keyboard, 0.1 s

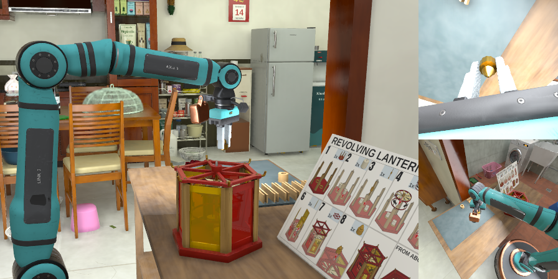R 50 327 1439, 0 100 1, -57 1 -82, 25. Camera 491, 0 21 98, 100 -1 0

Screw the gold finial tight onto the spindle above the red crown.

> a2 r6 s25 x25
